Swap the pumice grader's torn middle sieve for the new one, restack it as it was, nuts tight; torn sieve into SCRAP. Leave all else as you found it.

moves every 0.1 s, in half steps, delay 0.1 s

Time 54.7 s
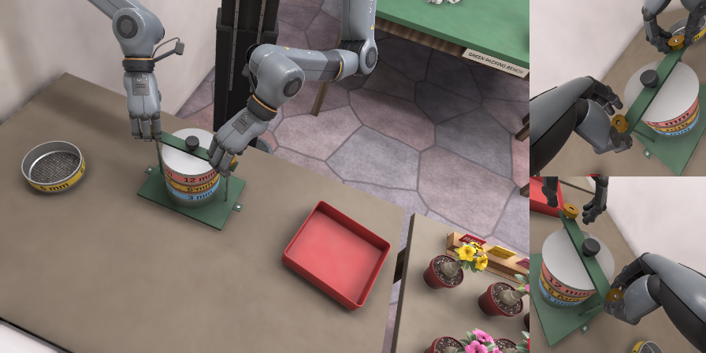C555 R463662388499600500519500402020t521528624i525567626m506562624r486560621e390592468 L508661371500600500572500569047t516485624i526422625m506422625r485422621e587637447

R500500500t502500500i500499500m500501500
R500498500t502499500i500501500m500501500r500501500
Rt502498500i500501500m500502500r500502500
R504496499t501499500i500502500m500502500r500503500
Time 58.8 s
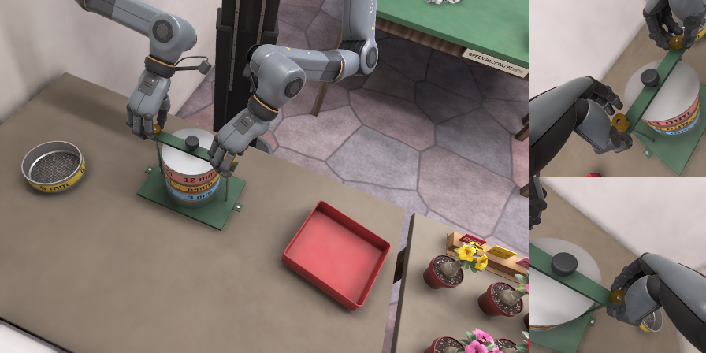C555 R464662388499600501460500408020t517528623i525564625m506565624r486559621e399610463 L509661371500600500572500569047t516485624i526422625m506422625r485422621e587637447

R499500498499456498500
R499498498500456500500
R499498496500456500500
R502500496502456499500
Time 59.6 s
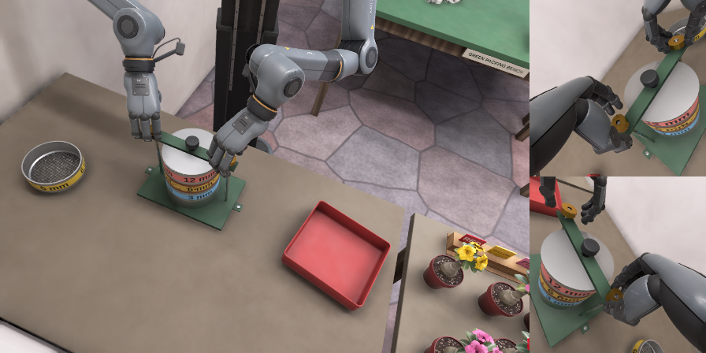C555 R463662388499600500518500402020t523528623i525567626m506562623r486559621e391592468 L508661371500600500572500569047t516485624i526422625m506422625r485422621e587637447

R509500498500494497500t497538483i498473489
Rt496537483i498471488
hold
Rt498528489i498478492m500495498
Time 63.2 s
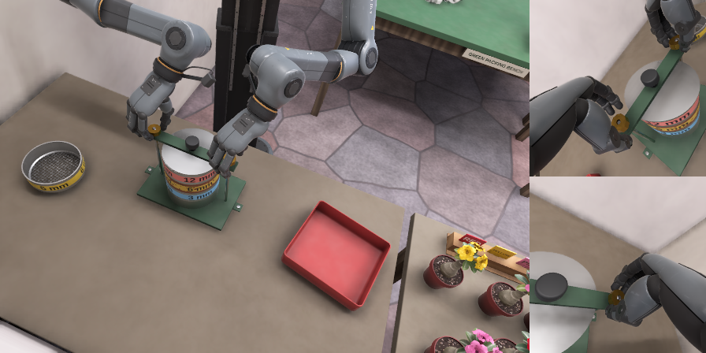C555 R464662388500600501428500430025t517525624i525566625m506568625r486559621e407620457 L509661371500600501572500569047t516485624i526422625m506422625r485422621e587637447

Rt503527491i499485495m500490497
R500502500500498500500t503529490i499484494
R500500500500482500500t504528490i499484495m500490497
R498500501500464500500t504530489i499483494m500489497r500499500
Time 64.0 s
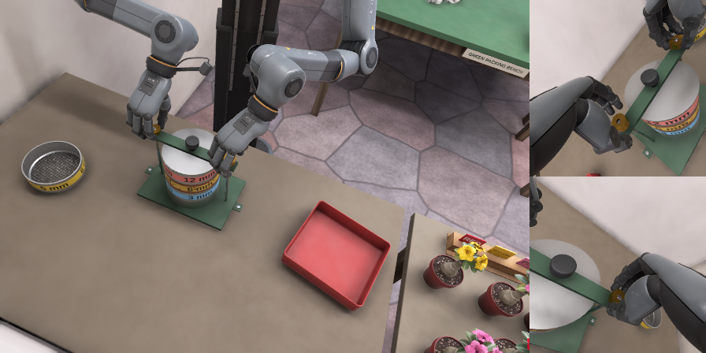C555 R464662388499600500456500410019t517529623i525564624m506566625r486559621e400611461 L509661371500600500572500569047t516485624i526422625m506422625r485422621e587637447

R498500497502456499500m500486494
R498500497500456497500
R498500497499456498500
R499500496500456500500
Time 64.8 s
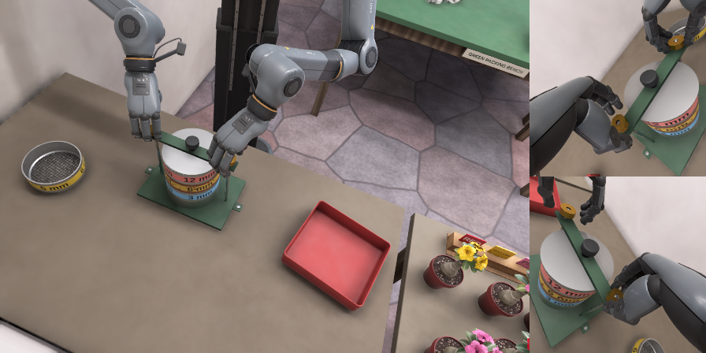C555 R463662388499600500518500402020t523528623i525567626m506562624r486559621e390590467 L508661371500600500572500569047t516485624i526422625m506422625r485422621e587637447

Rt497539482i498472488m500492497 L503500498
hold
Rt497530488i498478492m500494497
R504500499t499511497i499493498m500498499
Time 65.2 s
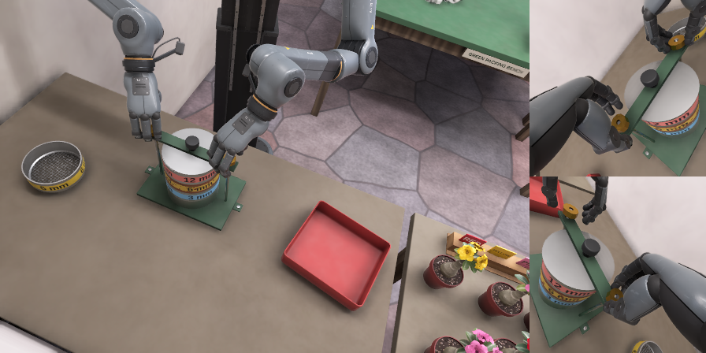C555 R463662388499600500519500402020t523528623i525567626m506562624r486559621e390590467 L509661371500600500572500569047t516485624i526422625m506422625r485422621e587637447

R500498500t501500500i500501500m500501500r500501500
R500498500t500499500i500501500m500501500r500502500
Rt500498500i500502500m500501500r500503500 L500500500
R503494500t500498500i500503500m500502500r500503500
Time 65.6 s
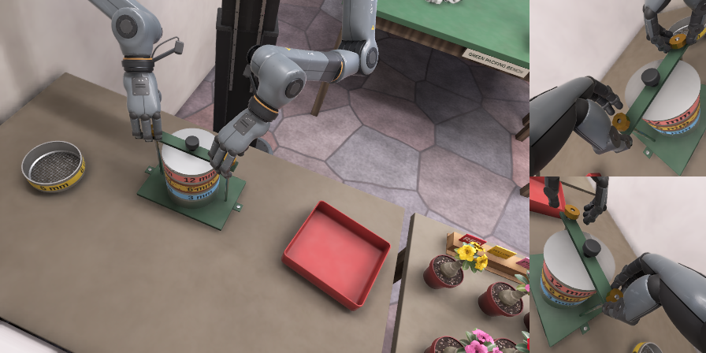C555 R463662388499600500520500402024t524526624i525569626m506564624r486560621e390589467 L509661371500600501572500570047t516485624i526422625m506422625r485422621e587637447

R507492499t499495500i500505500m500506500r499507500
R507492499t496490499i501508499m500513499r499514500 L498500501
R506494501500506500500t495489500i501509499m500515500r499512500
R503496500500538500500t495492500m500510500r499512500
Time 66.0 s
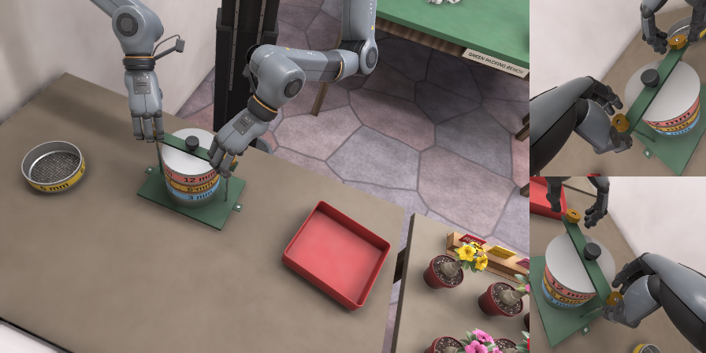C555 R464661388500600500520500402039t521519623i526575625m506573624r485571621e390588467 L509661371500600501572500570047t516485624i526422625m506422625r485422621e587637447

R501500502500570500500r499508500
R500500500500586500500t498499500 L502500499
R502500499498588501500r500502500
R502502499500588503500e561592454
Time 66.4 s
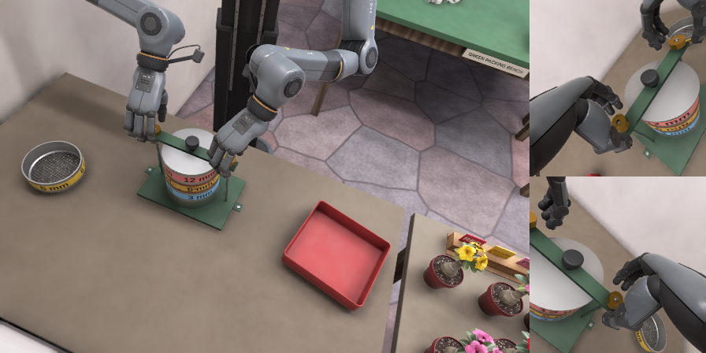C555 R464660388501600500468501405050t517513624i527580625m506580624r484580621e395602464 L509661371500600500572500569047t516485624i526422625m506422625r485422621e587637447

R503500500500582503500
R501500502500552503500
hold
R498500501500504500500
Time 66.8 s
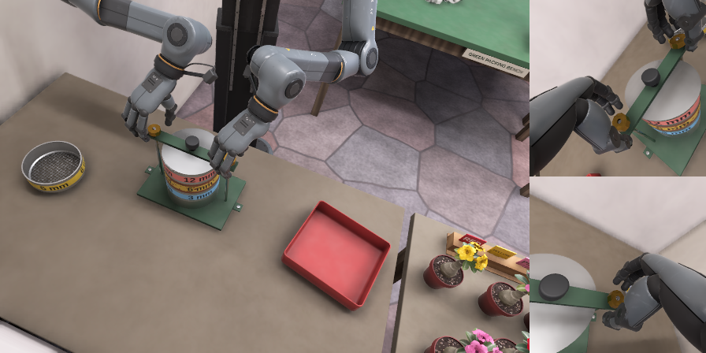C555 R465660388500600500428500430050t517513623i527580625m506580624r484580621e407618457 L509661371500600501572500569047t516485624i526422625m506422625r485422621e587637447

hold
Rt500503500i500497500m500498500r500497500
R499506498t500505500i500495500m500495500r500495500
R498514497t500505500r500495500
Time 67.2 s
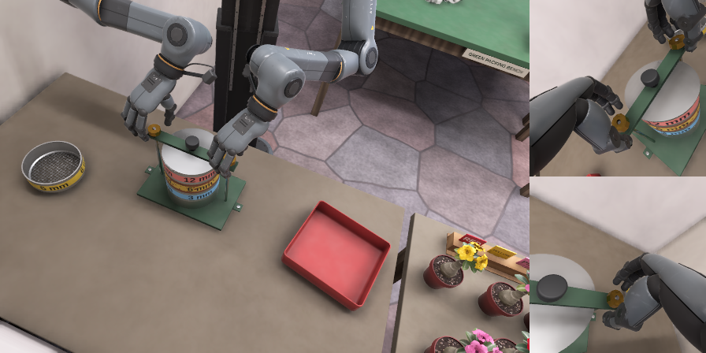C555 R465661388500600500428500431048t517515624i526579625m506579624r485579621e407619457 L509661371500600500572500569047t516485624i526422625m506422625r485422621e587637447

R497510500t500504500i500495500m500495500r500495500
Rt500504500i500495500m500496500r500495500
Rt500504500i500495500m500496500r500494500
Rt500504500i500495500m500496500r500494500
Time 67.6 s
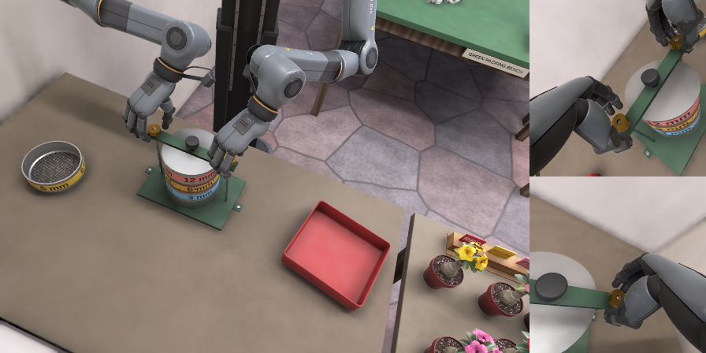C555 R464662388500600500428500431037t517520624i526573625m506573624r485572621e407619457 L509661371500600501572500569047t516485624i526422625m506422625r485422621e587637447

Rt500504500i500495500m500496500r501494500 L501500502
Rt500504500i500495500m500496500r501494500
Rt500504500i500495500m500496500r501494500
Rt500504500i500495500m500496500r501494500
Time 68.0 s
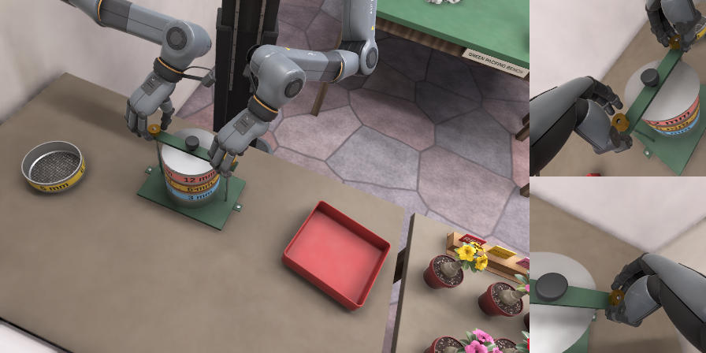C555 R464662388500600500428500431027t517524624i525567625m506568624r486565621e407619457 L509661371500600501572500569047t516485624i526422625m506422625r485422621e587637447

Rt500504500i500499500m500496500r501494500
Rt500501500i500498500m500501500r500498500
Rt501516496i499490497m500497499
Rt503530489i499482494m500492497
Rm500491497
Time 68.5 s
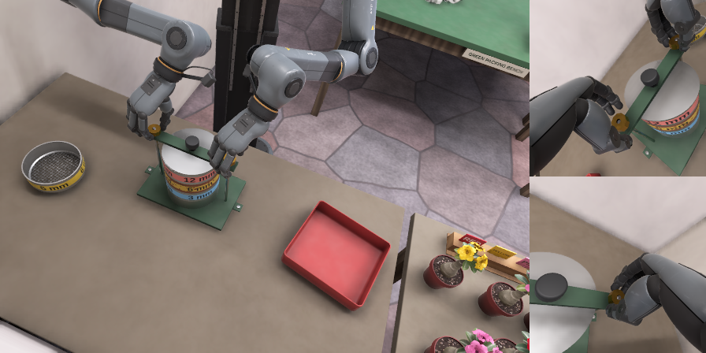C555 R464662388500600500428500431022t517527624i525565625m506567625r486560621e407619457 L509661371500600501572500569047t516485624i526422625m506422625r485422621e587637447

R500500500500496500500t504529489i498480493m500490496r500499500
R500500500500482500500t504531488i498479492m500489496
R499500498500466500500t505531487
R497500500500456500500t505532487i498479492m500488496e462452517
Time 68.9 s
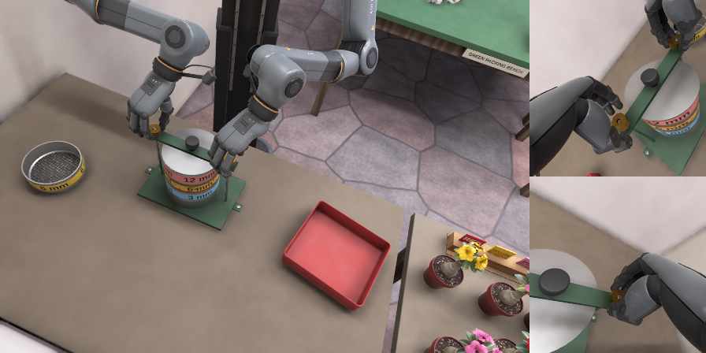C555 R464662388500600500435500424020t516529623i525564625m506566624r486559621e406618458 L509661371500600501572500569047t516485624i526422625m506422625r485422621e587637447

R497500500500456500500t506536484i498477491m500488495
R499500498502456499500t506539482i498475490m500487495
R499500498502456499500
R499500498500456500500t506539481i498476490
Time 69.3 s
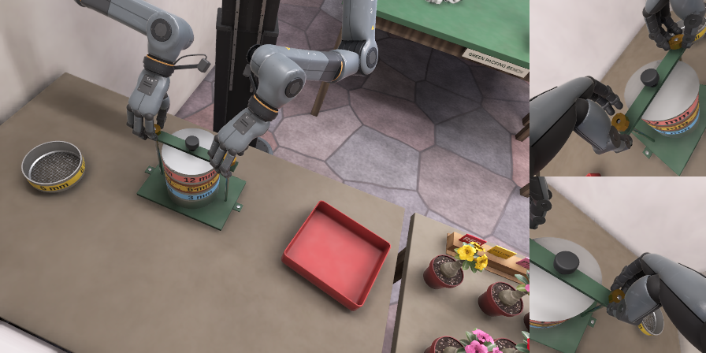C555 R464662388500600500464500407020t516529623i525564625m506566624r486559621e398608462 L509661371500600500572500569047t516485624i526422625m506422625r485422621e587637447

R499500498500456500500
R498500497500456500500
R499500496502456499500
R502500496502456499500e484448505
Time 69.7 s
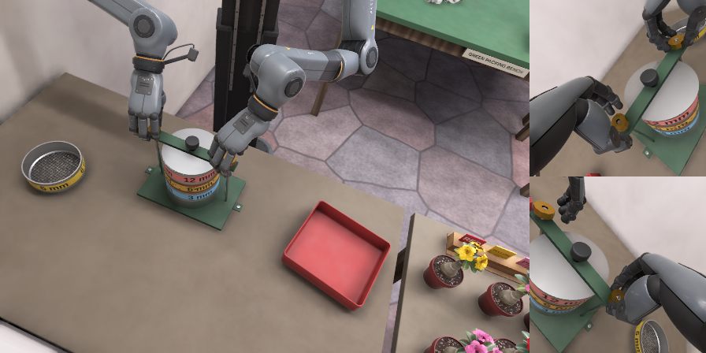C555 R464662389499600500496500400020t519529623i525565625m506564624r486559621e393598466 L509661371500600500572500569047t516485624i526422625m506422625r485422621e587637447

R502500496500456497500i498473488
R505500496500472497500
R506500498502488499500t498539481m500492496
R509500498i498472489m500493497 L503500498
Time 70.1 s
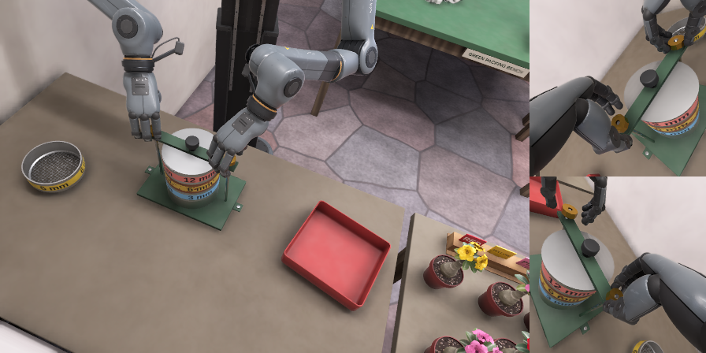C555 R463662388500600500518500402019t524529623i525567626m506562624r486559621e390589467 L508661371500600500572500569047t516485624i526422625m506422625r485422621e587637447

Rt496539482
Rt496530488i498479493m500495498
Rt498511497i499492498m500498499
Rt501499500i500501500m500500499r500501500
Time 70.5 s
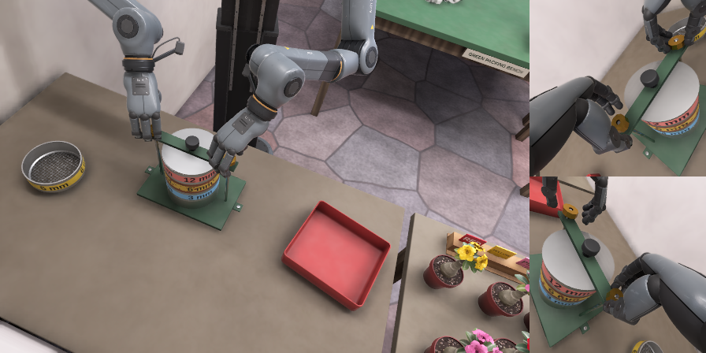C555 R463662389499600500518500402020t523528623i525567626m506562624r486559621e390589467 L508661371500600500572500569047t516485624i526422625m506422625r485422621e587637447

Rt501499500m500501500r500502500
Rt501499500i500502500m500502500r500503500
Rt501499500i500503500m500502500r500503500
Rt500496499i501505499m500506500r499507500
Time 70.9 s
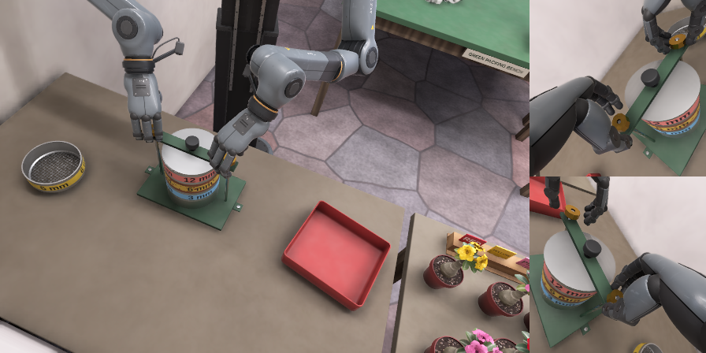C555 R464662388500600500520500402025t523525624i525569626m506564624r486561621e390589467 L509661371500600501572500570047t516485624i526422625m506422625r485422621e587637447

Rt497491499i501508499m500513500r499513500
Rt494490499i501508499m500514500 L500500500
Rt495494501m500509501r499511500
R497500500t496498501i500502500m500503501
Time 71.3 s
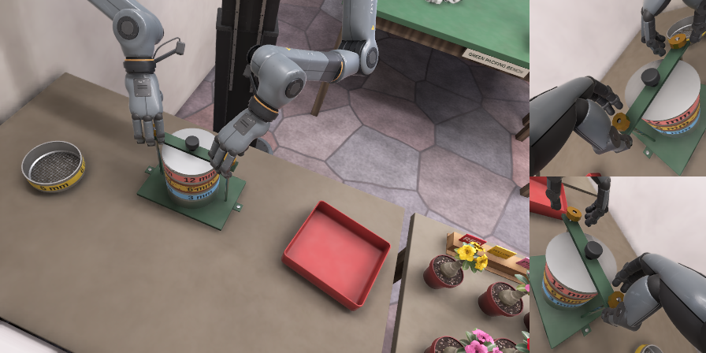C555 R465662388500600501521501402045t520516623i526577625m506577624r485574621e390589466 L509661371500600501572500570047t516485624i526422625m506422625r485422621e587637447

L498500501
hold
hold
hold
hold
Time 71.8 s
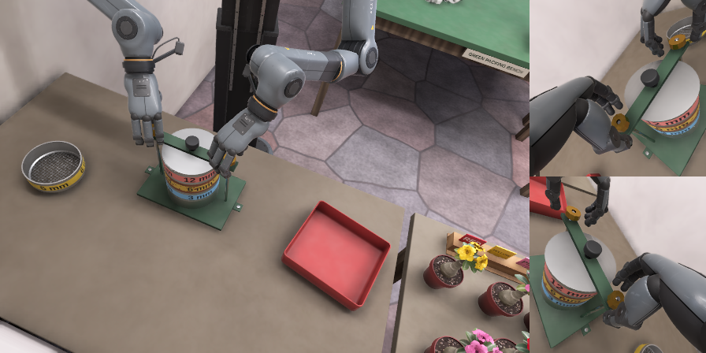C555 R464662388500600501521501402047t517515624i526578625m506578625r485578621e390589467 L509661371500600501572500569047t516485624i526422625m506422625r485422621e587637447

R501500502
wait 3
R489498480
R480498459
R488498453 L502500499
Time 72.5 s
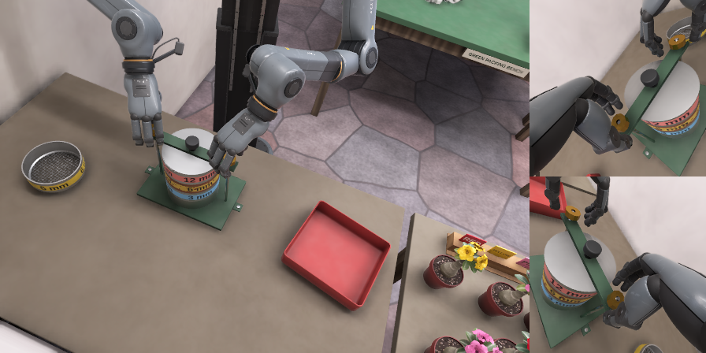C555 R463662387500600501521501402047t517515624i526578625m506578625r485578621e390589466 L509661371500600500572500569047t516485624i526422625m506422625r485422621e587637447

R504498456
R525500467t502507500
R541498480t504509500
R548498503t509509500
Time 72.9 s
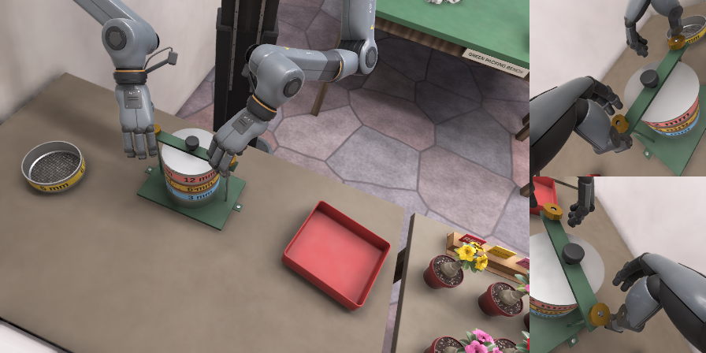C555 R462662378499600501521501402052t510510623i526578625m506578625r485578621e392592461 L508661371500600500572500569047t516485624i526422625m506422625r485422621e587637447

R548500525t511505500
R528502542t509497500
R499500547t505494500
R473500534t500495501
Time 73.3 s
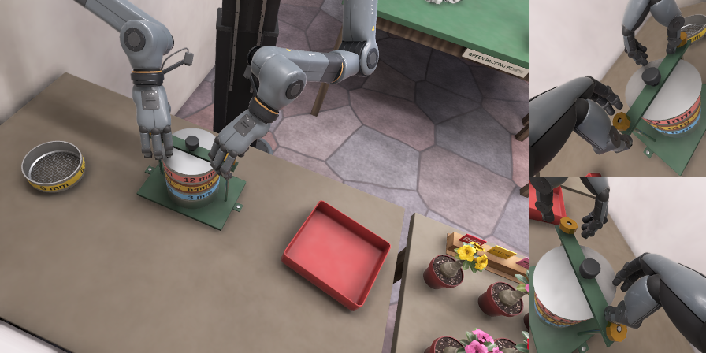C555 R471662381500600501521501402041t519521623i526578625m506578625r485578621e394596460 L510661371500600501572500570047t516485624i526422625m506422625r485422621e587637447

R462500517t497496501 L494500499
R463500496t496497501
R470500475t495499500e496476495
R486500463t495502500
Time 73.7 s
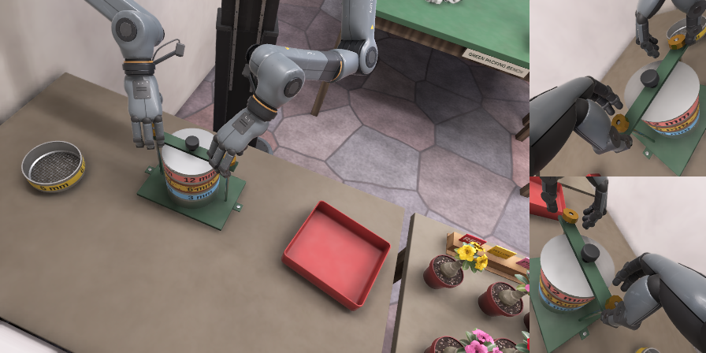C555 R464662385500600501521500402049t520513624i526578625m506578625r485578621e391590465 L509661371500600500572500569047t516485624i526422625m506422625r485422621e587637447

R502500458t497506499
R521500465t500508500
R539500479t503510500
R548500503t507509500 L506500501
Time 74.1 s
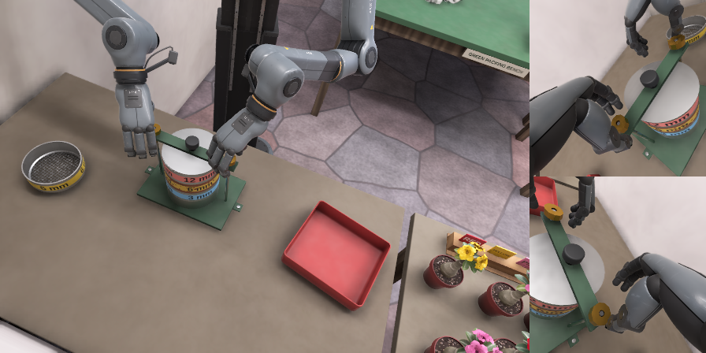C555 R462662378499600501521501402051t509510623i526578625m506578625r485578621e392592461 L508661371500600500572500569047t516485624i526422625m506422625r485422621e587637447

R547500524t510506500
R528502542t509497501
R500502546t506493501
R475500533t503492501
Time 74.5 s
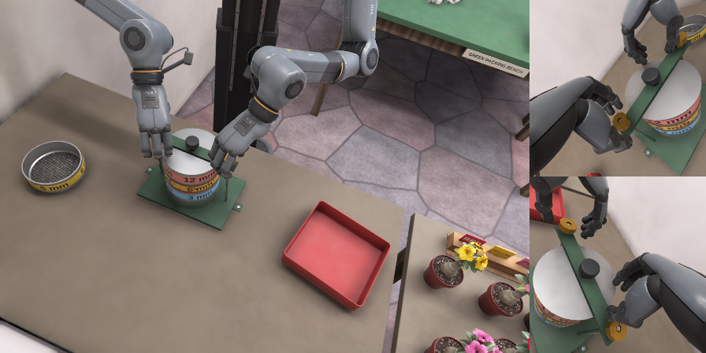C555 R471662381500600501521501402038t518524623i526578625m506578625r485578621e394596460 L509661371500600501572500570047t516485624i526422625m506422625r485422621e587637447

R464498516t500494501
R462500494t497495501 L498502497
R469500476t495498500
R486500463t494501500 L502500499
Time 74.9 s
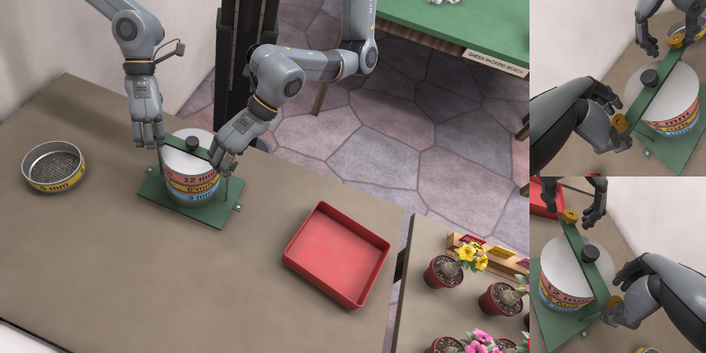C555 R464662385500600501521501402048t521513624i526578625m506578625r485578621e391590465 L509661371500600500572500569047t516485624i526422625m506422625r485422621e587637447

R501500456t496505499
R523500464t499508500
R539498479t503510500
R547498501t507510500
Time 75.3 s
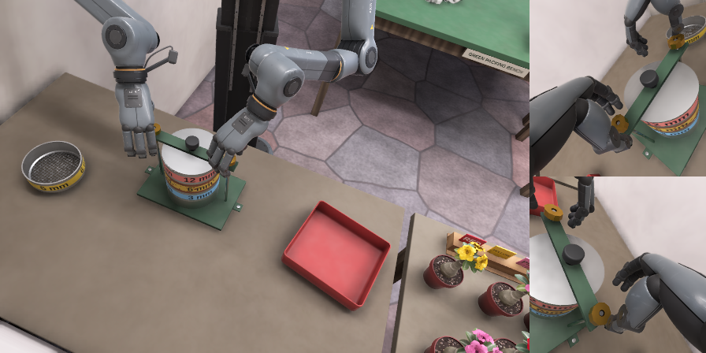C555 R462662378499600501521501402053t509509623i526578625m506578625r485578621e392592462 L508661371500600500572500569047t516485624i526422625m506422625r485422621e587637447

R550498521t511508500 L508498501
R534500539t510499501e499506506
R505502547t508493501e491486520
R475500536t504492501 L495498504
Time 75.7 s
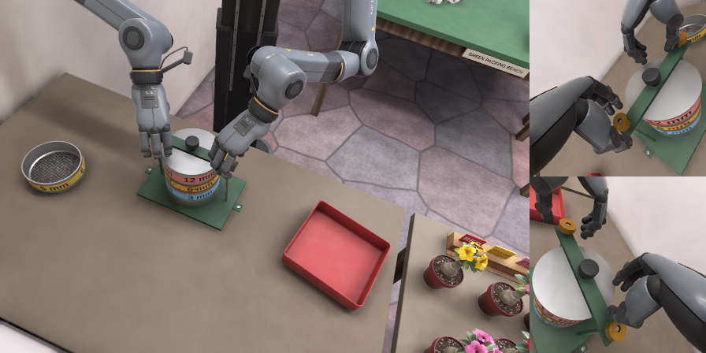C555 R471661381500600501521501402038t517524622i526578625m506578625r485578621e394595460 L510661370500600501572500570047t516485624i526422625m506422625r485422621e587637447

R461500515t501493501
R462500494t497495501 L494502499
R469500476t495497500
R484500464t494501500
